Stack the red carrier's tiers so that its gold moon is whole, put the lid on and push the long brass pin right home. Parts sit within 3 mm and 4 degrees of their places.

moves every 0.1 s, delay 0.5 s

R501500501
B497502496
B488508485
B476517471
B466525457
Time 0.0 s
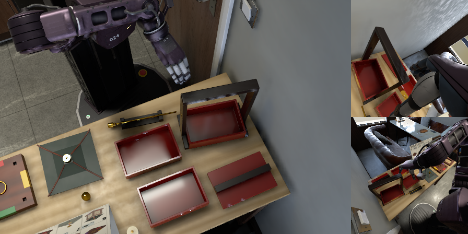C568 R497740385500600500568500427081t513490603i518589604m503590605r489590602l476588586e418687375

B458531447
B454535442
B452536440
B455534442
B460530448
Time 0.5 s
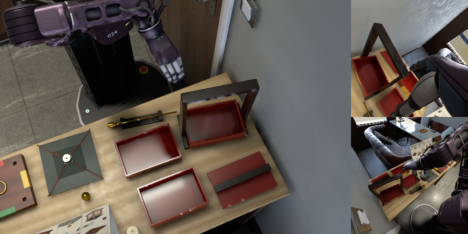C568 R491740389500600501564500423081t513490603i518589604m503590605r489590602l476588586e414687382

B467524459
B477517471
R501501497 B488509484
hold
hold
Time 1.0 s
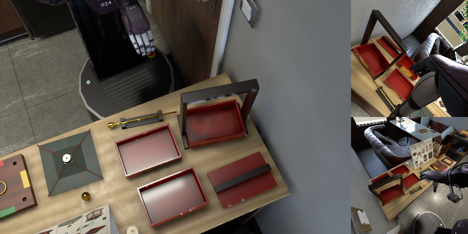C568 R473740410500600500545500411081t513490603i518589604m503590605r489590602l476588586e396687418

hold
hold
hold
hold
hold
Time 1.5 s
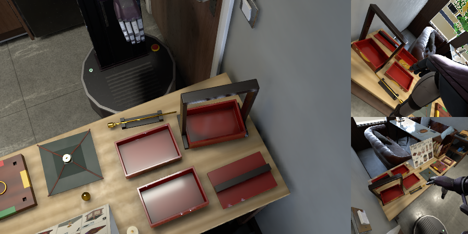C568 R468740417500600500538500408081t513490603i518589604m503590605r489590602l476588586e391687435

R501501498t500501500i500499500m500499500r500499500l500499500
R504503488499500500500t500512501i500488501m500488500r500488500l500491504
R508505475497500499500t500511501i500486501
R511509460496500498500t500514501i500487501m500488500r500489500l500493504
R513512450495500498500t500512500i500489500m500488500r500489500l501486503e509513481
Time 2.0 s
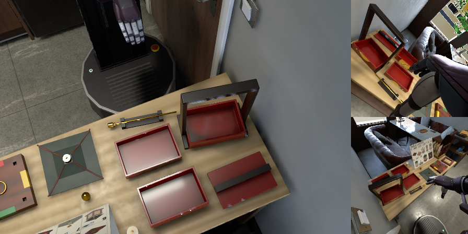C568 R468740417500600500538500408081t513490603i518589604m503590605r489590602l476588586e391687435

R514513445494499498500t500512500i500489500m500488500r500488500l501482502e511515480
R515513445494499497500t500511500i500490500m500488500r500488500e512516480
R514512445494500497500t500511500i500489500m500488500r500488500l500495500e513518480
R514512445494500497500t500509500i500494500m500495500r500495500l500497500e515519481
R514512445493500497500t500503500i500495500m500495500r500495500
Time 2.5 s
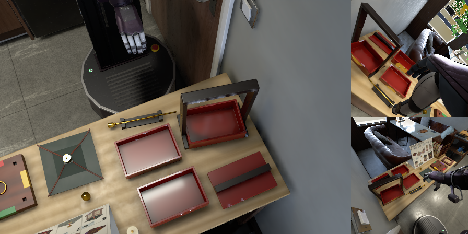C568 R470742405502600497538496408060t513503605i518574606m503577605r490577602l476579590e392689431

R515512445493499497500m500499500
R514513445493500498500t500506498i500495499m500496499
R514512445494500498500t500502500i500500499m500499500e522525484
R514512445493500497500i500501500e525526485
R515512445493499497500e527530486
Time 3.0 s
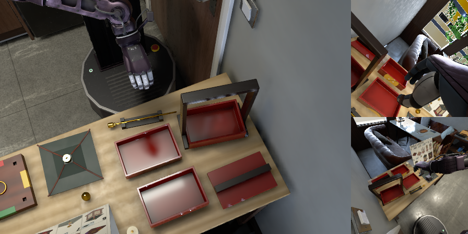C568 R477749377506599487539486409029t513519605i518559606m503561605r490561602l477562592e398698421

R514512445493499497500e531535487
R514510447494499497500e534542488
R512508456494500497500e532541492
R509507467
R505504483
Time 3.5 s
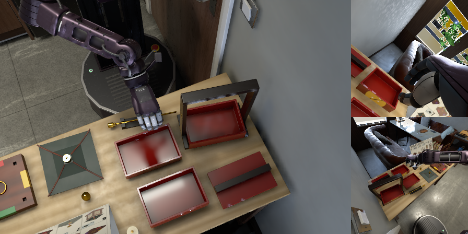C568 R483755348510597478539476411025t512521604i518558605m503558605r490559602l477561592e409710412

R502501495498500499500
hold
hold
hold
R501499501
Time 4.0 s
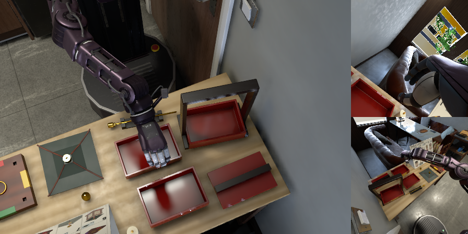C568 R489760326513595471538468413025t512521605i518558606m503558605r490559602l477561592e425729407

hold
R501502502
R501507502e501508500
R500513501e501516500
R500519501e501521500
R500523502e500523500
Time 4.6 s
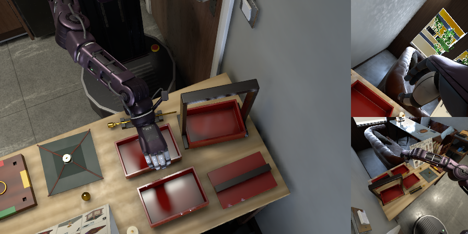C568 R489760325514594469538466414025t512521605i518558606m503558605r490559602l477561592e426731407

R501527502e499525499
R500525502e500524499
R500524502e500524500
R500523502e501524500
R501524502e501525500
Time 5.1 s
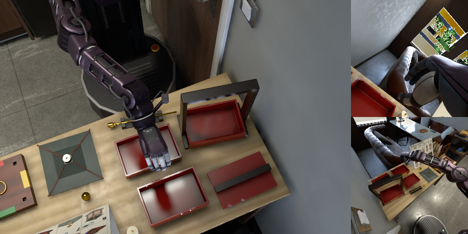C568 R489766325514594469538466414025t512521605i518558606m503558605r490559602l477561592e427736407

R501523501e501525500
R501521501e501524500
R500521502e501523500
R500522502e500523500
R500524501e500525500
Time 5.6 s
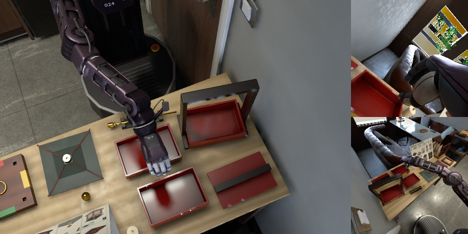C568 R489779325514594469538467414025t512521605i518558606m503558605r490559602l477561592e426748407

R500523501e501524500
R501523502e501524500
R501523502e501525500
R501523502e501525500
R500523501e501525500
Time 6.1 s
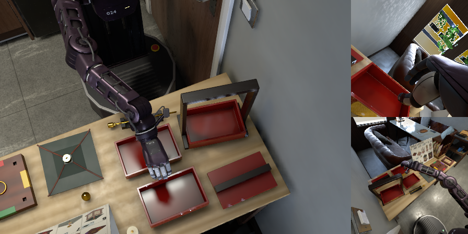C568 R489790325514594469538467414025t512521605i518558606m503558605r490559602l477561592e426760407

R500520501e501524500
R500516501e502522501
R500511502e502514500
Re501506499
hold
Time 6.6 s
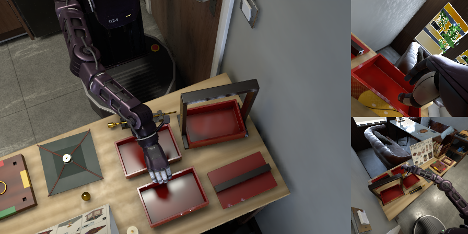C568 R489803325514594469538466414025t512521605i518558606m503558605r490559602l477561592e426772407

hold
hold
hold
hold
R501510502t500506500i500494500m500495500r500494500l500495500
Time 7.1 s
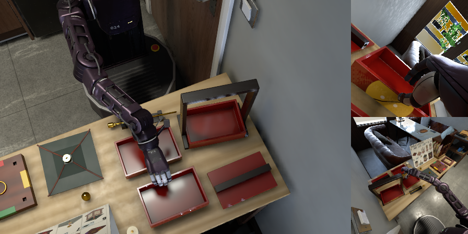C568 R489810325514594469538466414025t512521605i518558606m503558605r490559602l477561592e427781407

R501520502
R501525502i500494500m500494500r500494500l500495500
R501522501t500505500i500494500m500494500r500494500l500495500
R501515502t500505500i500494500m500494500r500494500l500495500
R500509501t500505500i500494500m500494500r500494500l500495500
Rt500505500i500493500m500494500r500494500l500495500
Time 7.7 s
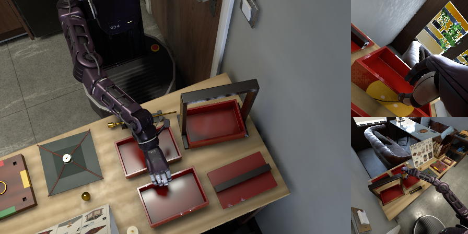C568 R489811325514594469538466414023t513522605i518557606m503558605r490558602l477560592e426781407

Rt500501499i500498499m500494499r500499499l500494500
Rt501509497i499494498m500498499r500497499l500499500
Rt503525489i499487494m500496497r500496498l501498499
Rt505536480i499481491m501493495r501495498l501498499
R501500501t505538477i498479489m501491494r501494498
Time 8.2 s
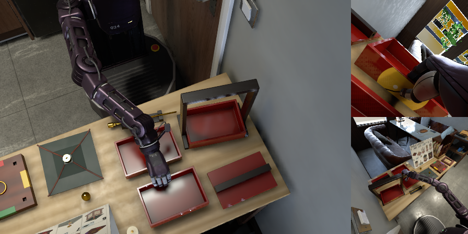C568 R489820325514594469538466414006t513530605i518548606m503548606r489548603l477552592e425784405

Ri498478489m501490495
Rm500490495
Rt504535478i498478488
Rr501494497
hold
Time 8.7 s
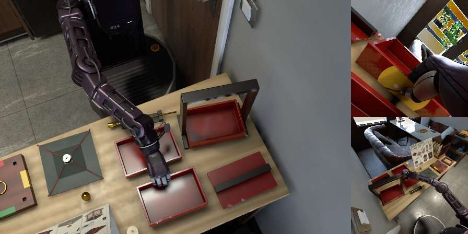C568 R489821325514594470538467414002t513531604i518546606m503546605r489546602l477549592e425784405

hold
hold
R500499502
hold
hold
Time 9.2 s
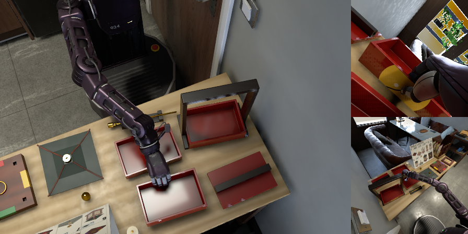C568 R489821325514594470538467414001t514533604i518546606m503546605r489545602l477547592e425785405

R501498501
hold
hold
Rt505534480i498476488r501496498l500499500
Rt504534480
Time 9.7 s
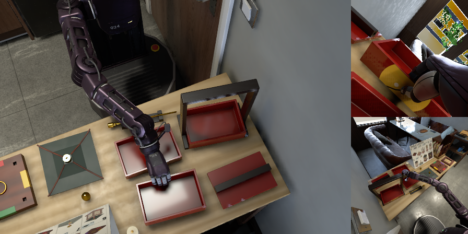C568 R489821325514594470538467414001t514533604i518547606m503545605r490544602l477547591e424784405

hold
Rt503534479
Rt502535479
hold
R500499501
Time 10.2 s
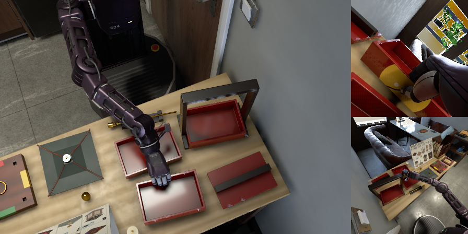C568 R489821325514594470538467414001t514533604i518547606m503545605r490544602l477546591e425784405

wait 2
R500486501
R500473502
R500461504
R499457507
R493463519e481469504
R486473534500500500500e462460504
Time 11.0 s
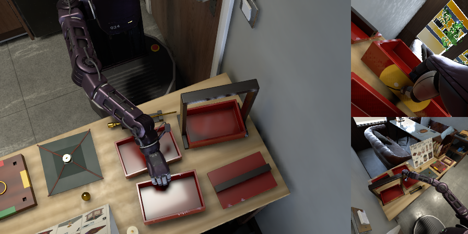C568 R489821325514594470538467414001t514533604i518547606m503545605r490544601l477546591e425784405

R478486545e451459506
R476493550501501500500
R476498552
R478499552
R478498553501500501500e465481513
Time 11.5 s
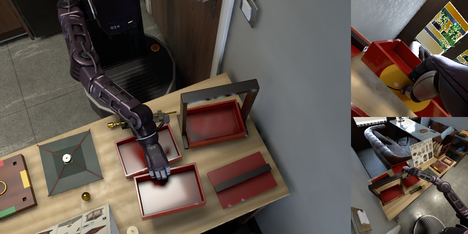C568 R488805328514594470538467414001t514533604i518547606m503545605r490544601l477546591e423776407

R477498552e468482514
R477498552501501501500e471485514
R478500552502501500500e473487514
R481501553e478488514
R484503554e482489514
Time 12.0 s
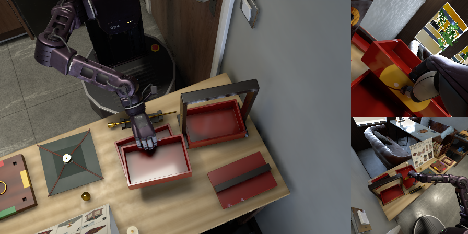C568 R477801352513594470537467413001t514533604i518547606m503545605r490544601l477546591e400760411

R487505555e489489513
R489506553e494489512
R492506544e499490510
R494505533
R497503519
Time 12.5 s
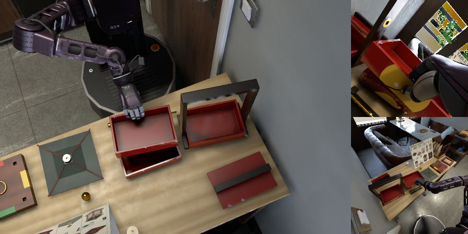C568 R466801377513595472537469412001t514533604i518547606m503545605r490544601l477546591e386752419

hold
hold
hold
hold
hold
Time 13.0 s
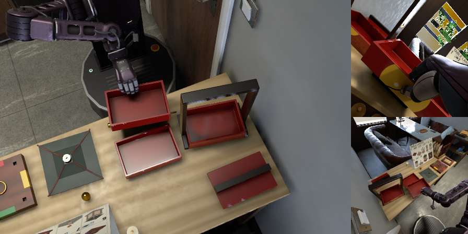C568 R461804400513595472537469412001t514533604i518547606m503545605r490544601l477546591e383747424

R515499504
R530499507e534490501
R546500511e552482510
R553500513e559484513
R557499514e560492511
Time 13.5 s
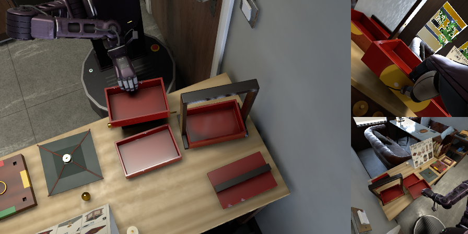C568 R461804402513595472537470412001t514533604i518547606m503545605r490544601l477546591e383747424

R558499514e558500509
R558500513e556505510
R558500513
R558499513e552520503
R557499513e548530496
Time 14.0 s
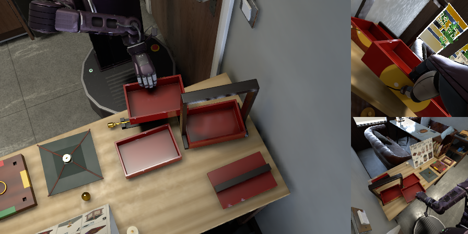C568 R480804406512595472537470412001t514533604i518547606m503545605r490544601l477546591e401742427

R546500511e539531494
R534499508e529525497
R518499505
hold
hold
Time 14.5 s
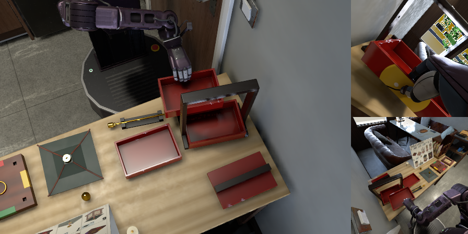C568 R509804412512595473537470412001t514533604i518547606m503545605r490544601l477546591e429745430

hold
hold
hold
R500499500
hold
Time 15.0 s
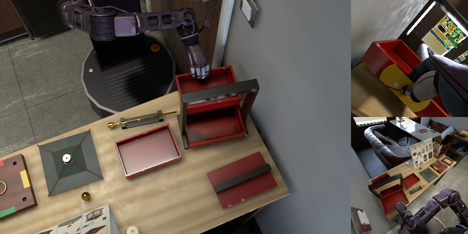C568 R521805414512595473537470412001t514533604i518547606m503545605r490544601l477546591e442755429

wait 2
R500499496
R501499491
R503499486e499509491
R504500483e500514488
R505500479
R505500476
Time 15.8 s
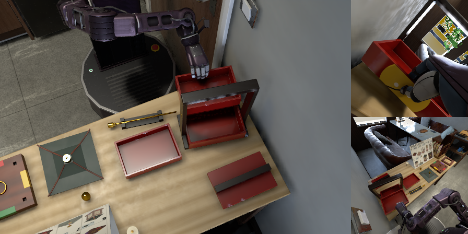C568 R521805414513595472537470412001t514533604i518547606m503545605r490544601l477546591e442755429

R506500474e500515489
R506501473e501519488
R506502473501500500500
R505502476502500500500
R504503483
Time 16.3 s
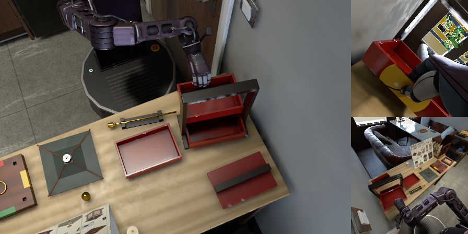C568 R522805405512595473537470412001t514533604i518547606m503545605r490544601l477546591e442760425

R503504490
R501504496500500500500
R500503499
R500502500
R500501500498500499500
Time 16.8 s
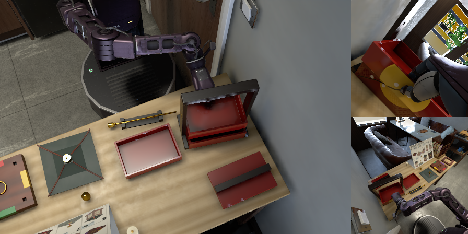C568 R525806392512596475537472411001t514533604i518547606m503545605r490544601l477546591e442768420

R500501500e500507496
Re500509495
R500500500499500500500
R500500500498500500500
R500500501
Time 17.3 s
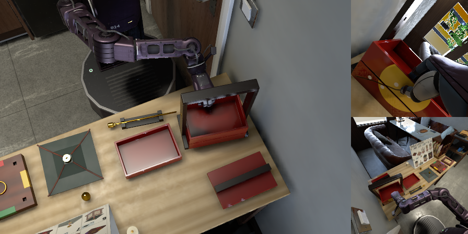C568 R526809390512596476537473411001t514533604i518547606m503545605r490544601l477546591e443770419

R500500502
hold
hold
hold
hold
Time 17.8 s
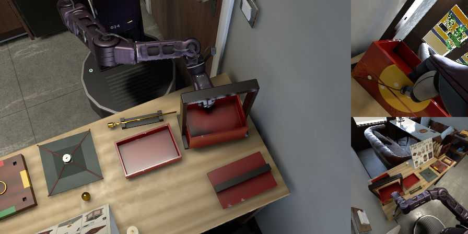C568 R526809390513596473537471412001t514533604i518547606m503545605r490544601l477546591e443772418

R500499502
hold
R500499502
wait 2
Rt502519492i499487495m501495498r500498499
Rt500501500i500499500m500499500r500499500
R500498501t500498500i500502500m500502500r500502500l500502500
Rt500496500i500504500m499504500r500504500l500505500
R500496502t499491499i500511499m500511499r500512500l500510500
R499493501t499486500i500514499m500513500r500510500l500514500
R499487501t499490500i500510499r500511500l499511500
R500480501t499495500i500504499r500507500l500507500
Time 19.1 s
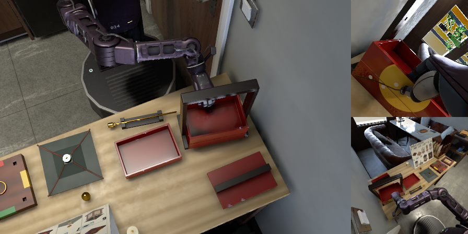C568 R526809390513596473537470412002t514532604i518548606m503545605r490544602l477546591e443772418

R500477501
R498479502i500499500
R487489504
R474498506e474484492
R459504507499500500500e461473493
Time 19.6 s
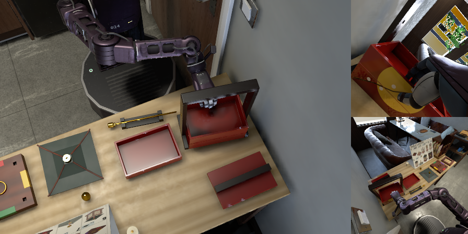C568 R526806390513595473537470412028t513519604i518561605m503558605r490556602l477559592e443771419

R450506510e454464499
R445508511e452462505
R444509511500500500500e452468507
R443509509e451485499
R444509505e451498492
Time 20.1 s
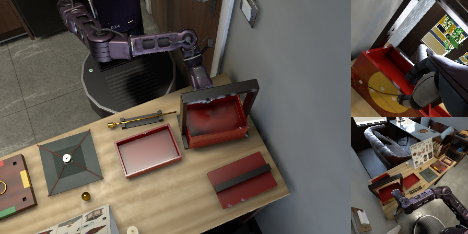C568 R521799391513595473537470412030t513518604i518560605m503560605r490560602l477562592e438766418

R448511493500501501500e452506489
R454512479499500501500e454511489
R466513465499500501500e461517488
R475512454499500500500e470520489
R483512449e478520490
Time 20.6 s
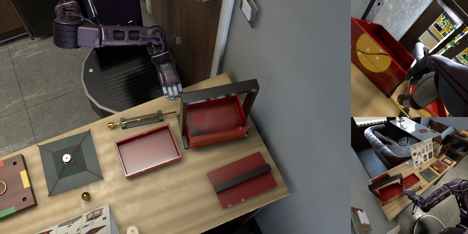C568 R494803396514595471537468413030t513518604i518560605m503560605r490560602l477562592e414751419

R486510450499500500500
R489509458
R491507468
R495503483499501500500
hold
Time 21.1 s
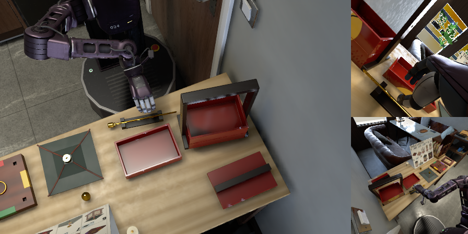C568 R473809384513595470537467413030t513518604i518560605m503560605r490560602l477562592e393757413

R501499501499500500500
hold
hold
hold
hold
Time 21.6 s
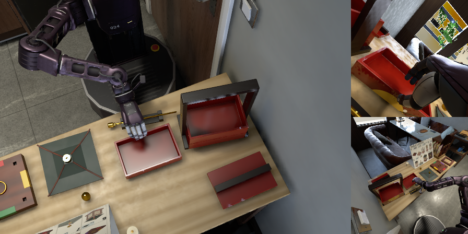C568 R468813365513594470537467413030t513518604i518560605m503560605r490560602l477562592e388765410

R501499501
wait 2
R501510501t500504500i500496500m501495500r500496500l500495500
R502520501
R502525501t500504500i500495500m500495500r500496500l500495500e505509494
R501522501t500503500i500495500m500495500r500496500l500495500e504508495
R500515501t500503500i500495500m500495500r500496500l500495500
R500509501t500503500i500495500m500495500r500496500l500495500
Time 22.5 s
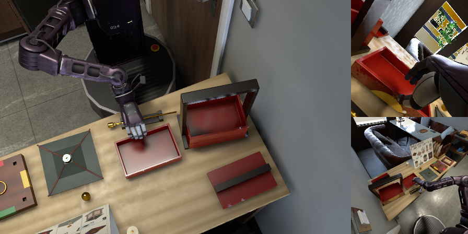C568 R468813365513594469537466413030t513518604i518560605m503560605r490560602l477562592e388765410

R500504501t500503500i500495500m500495500r500496500l500495500
Rt500503500i500495500m500495500r500496500l500496500
Rt500504500i500495500m500495500r500496500l500495500
Rt500499500i500495500m500495500r500496500
Ri500495500m500495500r500496500l500501500
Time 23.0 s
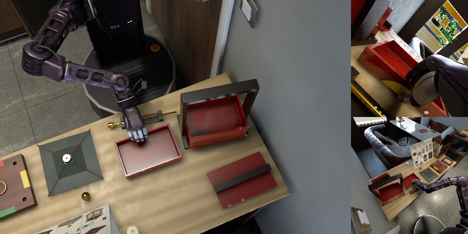C568 R468823364513594469537466413017t513523604i518553605m503552605r490554602l477554592e389769407

Rt500507499i499497499m500498499r500492500l500499500
Rt502522492i499490495m500495497
Rt504534483i498484490m501492494
Rt505535480i498482490m501490494r501494497l500498499
Rt504534481i498480489m501489494r501493496l500498499
